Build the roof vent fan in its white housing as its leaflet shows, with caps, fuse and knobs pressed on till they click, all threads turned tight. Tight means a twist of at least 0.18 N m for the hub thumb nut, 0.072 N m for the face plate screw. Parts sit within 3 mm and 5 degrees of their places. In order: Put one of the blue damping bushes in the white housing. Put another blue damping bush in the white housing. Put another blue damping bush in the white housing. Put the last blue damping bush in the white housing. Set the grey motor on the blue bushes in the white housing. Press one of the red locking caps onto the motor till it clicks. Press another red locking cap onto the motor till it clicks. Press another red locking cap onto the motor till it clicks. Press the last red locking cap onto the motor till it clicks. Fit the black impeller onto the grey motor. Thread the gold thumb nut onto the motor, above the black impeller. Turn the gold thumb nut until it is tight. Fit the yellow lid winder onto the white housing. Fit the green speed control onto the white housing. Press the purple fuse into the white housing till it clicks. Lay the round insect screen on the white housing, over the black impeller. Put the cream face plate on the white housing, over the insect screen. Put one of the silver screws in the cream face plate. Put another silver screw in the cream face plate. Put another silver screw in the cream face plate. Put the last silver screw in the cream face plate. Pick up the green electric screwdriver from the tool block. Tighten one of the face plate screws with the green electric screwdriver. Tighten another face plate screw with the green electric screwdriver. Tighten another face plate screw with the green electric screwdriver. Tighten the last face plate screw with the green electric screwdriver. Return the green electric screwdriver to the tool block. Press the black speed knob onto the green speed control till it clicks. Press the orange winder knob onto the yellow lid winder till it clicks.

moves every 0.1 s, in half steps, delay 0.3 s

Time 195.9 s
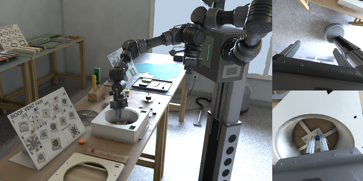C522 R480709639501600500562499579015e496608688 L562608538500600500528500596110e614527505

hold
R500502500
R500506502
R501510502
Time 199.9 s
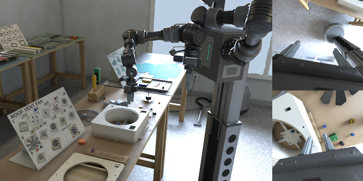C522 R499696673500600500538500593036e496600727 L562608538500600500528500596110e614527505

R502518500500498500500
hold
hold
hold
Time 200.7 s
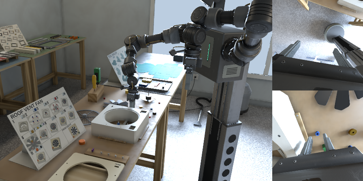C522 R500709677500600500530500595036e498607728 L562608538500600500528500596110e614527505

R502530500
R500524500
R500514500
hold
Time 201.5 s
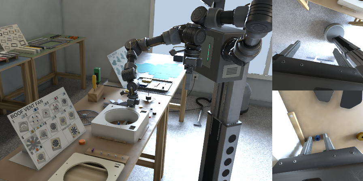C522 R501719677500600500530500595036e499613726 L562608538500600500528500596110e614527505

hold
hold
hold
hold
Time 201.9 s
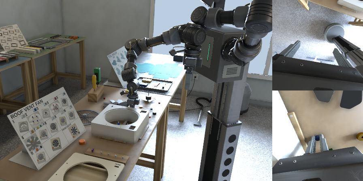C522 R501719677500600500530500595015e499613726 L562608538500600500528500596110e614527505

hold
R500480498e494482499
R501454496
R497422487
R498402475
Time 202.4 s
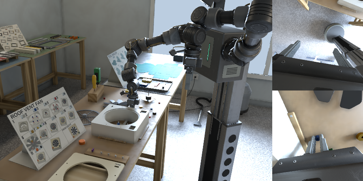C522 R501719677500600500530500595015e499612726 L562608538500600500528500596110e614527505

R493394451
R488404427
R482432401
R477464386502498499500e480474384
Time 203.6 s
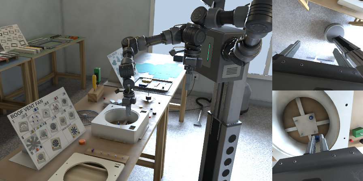C522 R494704636500600501530499595015e495606687 L562608538500600500528500596110e614527505

hold
hold
hold
R498502500
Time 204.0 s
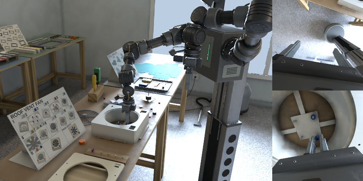C522 R494709635500600501530500595015e496609687 L562608538500600500528500596110e614527505

R497506497
R499510498
R499510498
R500510500
R500510500
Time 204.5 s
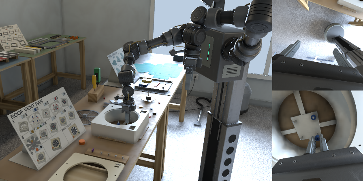C522 R494710635500600501530500595015e496609686 L562608538500600500528500596110e614527505

R500512500
R500500500
hold
hold
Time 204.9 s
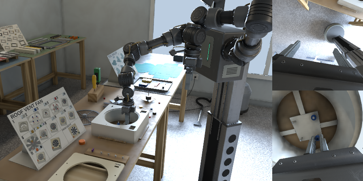C522 R494712634500600501530499595015e497610685 L562608538500600500528500596110e614527505

hold
hold
hold
R500488502
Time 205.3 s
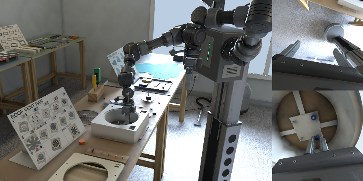C522 R494712634500600501530499595014e497610686 L562608538500600500528500596110e614527505

R500480502
R498482500
hold
hold
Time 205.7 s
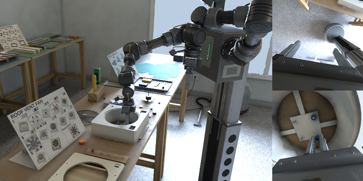C522 R494710635500600500530500595014e496609686 L562608538500600500528500596110e614527505

hold
R502504500
R500508500
R500510500
R500510500
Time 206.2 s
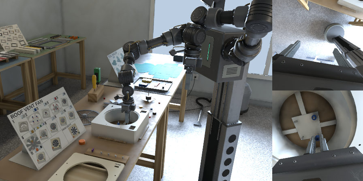C522 R494709634500600501530500595014e496609686 L562608538500600500528500596110e614527505

R500510500
R500512500
R500512500
R502512500
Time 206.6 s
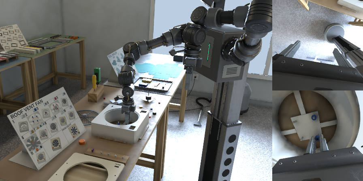C522 R494711634500600501530500595014e497610686 L562608538500600500528500596110e614527505

R500500500
hold
hold
hold
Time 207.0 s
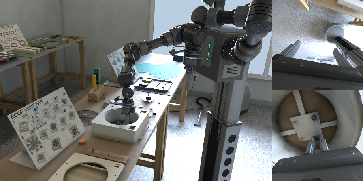C522 R494712634499600501530500595014e497611685 L563608538500600500528500596110e614527505

hold
hold
R502488500
R500478500
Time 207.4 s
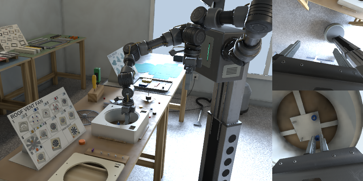C522 R494712634500600501530500595014e497611686 L562608538500600500528500596110e614527505

R500482502
hold
hold
hold
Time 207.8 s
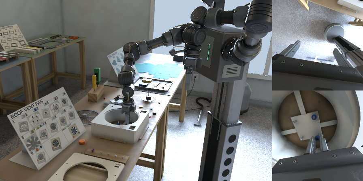C522 R494709634500600500530500595014e496609686 L562608538500600500528500596110e614527505

R500502500
R502506500
R502510500
R502512500
R502512500
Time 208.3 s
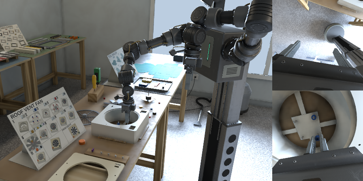C522 R494709635500600501530500595014e496609686 L562608538500600500528500596110e614527505

R502512500
R500512502
R500512502
R500512500
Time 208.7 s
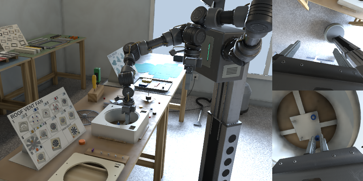C522 R494712635500600501530500595014e497611686 L562608538500600500528500596110e614527505

R500510500
R500510500
R500512500
R500512500
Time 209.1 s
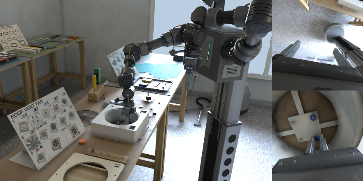C522 R494714635500600501530499595014e498612686 L562608538500600500528500596110e614527505

R500512500
R500510500
hold
hold
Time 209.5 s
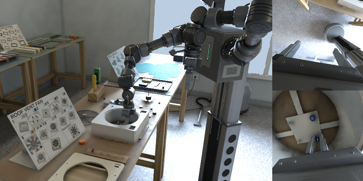C522 R494717635500600501530499595014e498614685 L562608538500600500528500596110e614527505

R500502500500502500512
hold
hold
hold
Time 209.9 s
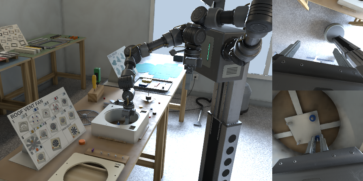C522 R494717635500600500530500595015e498614685 L562608538500600500528500596110e614527505

R500498500
R500480500
R501454502500500500510
R503420513
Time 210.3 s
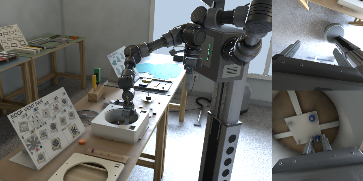C522 R494717635500600500531500595026e498614685 L562608538500600500528500596110e614527505

R506396526
R513392548e474428560
R522404571e477420573
R535432595500498498500e484430585
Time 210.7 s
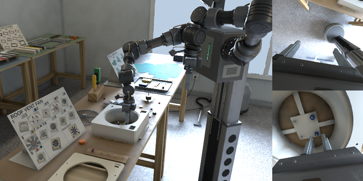C522 R495703637499600500531500595037e495606691 L562608538500600500528500596110e614527505

R546462609
R559496615
R566520612
R573538610
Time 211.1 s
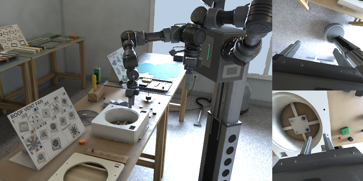C522 R501688654499600500530500595036e491593708 L562608538500600500528500596110e614527505

R573546601
R576552598
R577554594
R573552591500502500500
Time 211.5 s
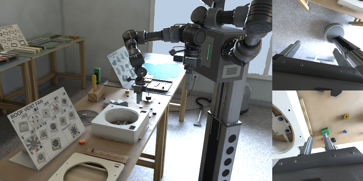C522 R515694676500600500530500595036e496599727 L562608538500600500528500596110e614527505

R566548585
R554536568500504500500
R537524546
R517512523
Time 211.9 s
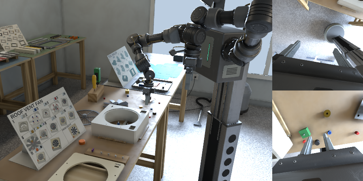C522 R530705695500600500531500595036e505608745 L562608538500600500528500596110e614527505

hold
hold
hold
hold
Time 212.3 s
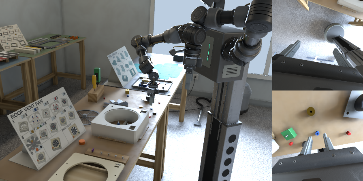C522 R535708701500600500532500595036e510610752 L562608538500600500528500596110e614527505

R502514500
R502528499
R500536498
R499536498
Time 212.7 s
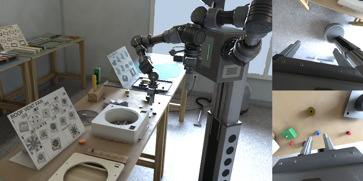C522 R535709701500600500532500595036e510611751 L562608538500600500528500596110e614527505

R500532500
R500524500498500500500
R500512500
hold
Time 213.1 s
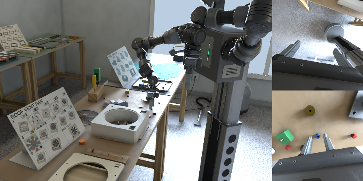C522 R535717701500600500532500595036e512615751 L562608538500600500528500596110e614527505

hold
R500500500500500500464
hold
hold
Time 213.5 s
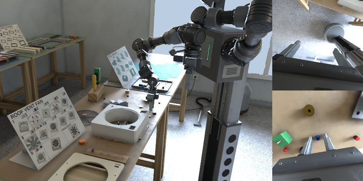C522 R535718701500600499532501595036e513616752 L562608538500600500528500596110e614527505

hold
hold
hold
hold
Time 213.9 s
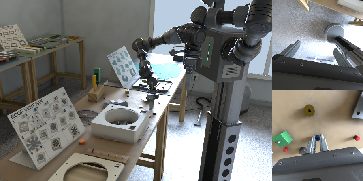C522 R535718701500600499532501595014e513616752 L562608538500600500528500596110e614527505

hold
R495480495
R489460485
R476448462500498500500e463470458
R463446440502496499500
R447442418502496499500
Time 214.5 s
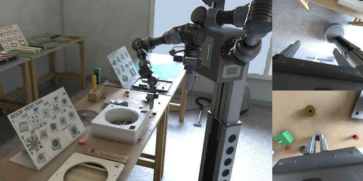C522 R534714700500600499532501595014e511614751 L562608538500600500528500596110e614527505

R440442406502496500500
R435444399500494500500
R435448399
R435450399500498500500
